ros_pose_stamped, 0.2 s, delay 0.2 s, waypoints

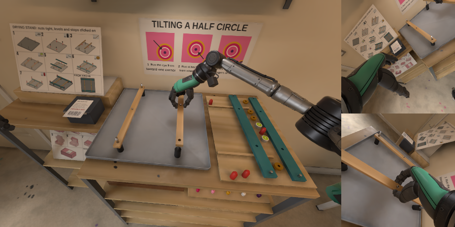R 560 -195 105, 0 0 -100, 35 94 0, 19, tips 15 32 123, 23 65 125, 8 65 125, -10 43 56, -22 42 51. L 398 323 218, 0 -1 -100, -93 37 0, 96, tips 15 12 123, 21 -106 124, 4 -106 125, -13 -107 122, -28 -104 102. Base. Head -15 38. Camera 122 -22 490, 70 -21 -68, -26 -97 2
right_pose: {position: {x: 0.5600, y: -0.1951, z: 0.1049}, orientation: {x: 0.176, y: 0.984, z: -0.001, w: 0.002}}
right_gripper: {position: 0.0186}
right_thumb: {thumb_x: 0.0149, thumb_y: 0.0317, thumb_z: 0.1231}
right_index: {index_x: 0.0229, index_y: 0.0652, index_z: 0.1251}
right_middle: {middle_x: 0.0075, middle_y: 0.0655, middle_z: 0.1246}
right_ring: {ring_x: -0.0102, ring_y: 0.0432, ring_z: 0.0557}
right_little: {little_x: -0.0219, little_y: 0.0416, little_z: 0.0509}
left_pose: {position: {x: 0.3981, y: 0.3230, z: 0.2176}, orientation: {x: 0.562, y: -0.827, z: 0.003, w: 0.004}}
left_gripper: {position: 0.0960}
left_thumb: {thumb_x: 0.0150, thumb_y: 0.0120, thumb_z: 0.1231}
left_index: {index_x: 0.0211, index_y: -0.1057, index_z: 0.1242}
left_middle: {middle_x: 0.0040, middle_y: -0.1062, middle_z: 0.1253}
left_ring: {ring_x: -0.0125, ring_y: -0.1069, ring_z: 0.1215}
left_little: {little_x: -0.0281, little_y: -0.1044, little_z: 0.1022}
base: {forward: 0.0000, left: 0.0000, turn_left: 0.000}
head: {pan: -0.263, tilt: 0.663}

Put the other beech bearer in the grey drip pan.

right_pose: {position: {x: 0.5591, y: -0.1970, z: 0.0979}, orientation: {x: 0.185, y: 0.983, z: 0.008, w: 0.003}}
right_gripper: {position: 0.0038}
right_thumb: {thumb_x: 0.0180, thumb_y: 0.0655, thumb_z: 0.1062}
right_index: {index_x: 0.0210, index_y: 0.0470, index_z: 0.1177}
right_middle: {middle_x: 0.0049, middle_y: 0.0467, middle_z: 0.1163}
right_ring: {ring_x: -0.0103, ring_y: 0.0435, ring_z: 0.0554}
right_little: {little_x: -0.0210, little_y: 0.0402, little_z: 0.0521}
left_pose: {position: {x: 0.3979, y: 0.3232, z: 0.2180}, orientation: {x: 0.562, y: -0.827, z: 0.003, w: 0.004}}
base: {forward: 0.0000, left: 0.0000, turn_left: -0.001}
head: {pan: -0.265, tilt: 0.662}
